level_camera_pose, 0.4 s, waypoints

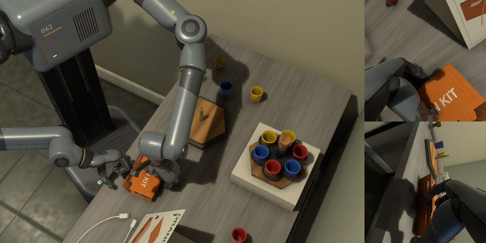R -219 1269 564, 44 79 -42, 78 -10 62, 45, tips 16 5 121, 27 88 123, 6 44 75, -13 41 67. L -106 1271 563, -41 86 29, -79 -50 36, 50, tips 17 -14 124, 27 -80 125, 6 -80 124, -16 -80 121. Camera 1307, -2 86 52, 100 2 0
R445817391544579458578490562045t500500500i500500500m500500500r500500500 L474818391459586529421450536050t500500500i500500500m500500500r500500500

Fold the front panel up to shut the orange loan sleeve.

R446817391544579457578490562045i500500499 L474818391456585530423448536048t500499500i500501500
